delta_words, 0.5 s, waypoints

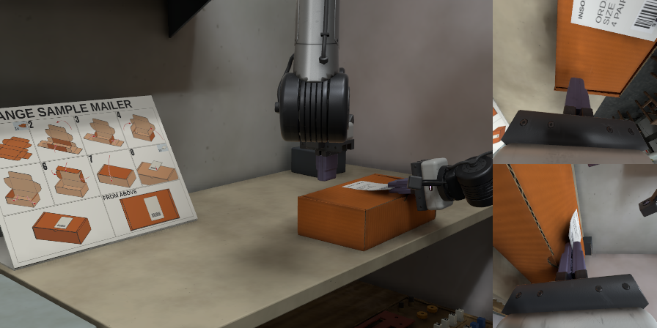R 307 300 1264, -72 20 66, -15 -98 14, 0. L 158 267 1239, 2 100 -1, 73 -2 -68, 0. Base. Camera 1193, 0 20 98, 100 1 0

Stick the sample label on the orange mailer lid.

R right 1 away 1 tipaway 0 close 1 L right 40 down 5 away 43 B500500500
